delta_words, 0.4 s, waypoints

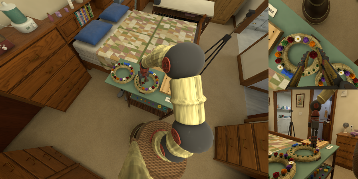R 85 785 468, 1 100 -1, -95 1 -31, 29. Base. Camera 1717, 0 89 45, 100 0 0

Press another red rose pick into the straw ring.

R left 20 down 10 near 3 ccw 2 tipleft 1 close 6 B500500500
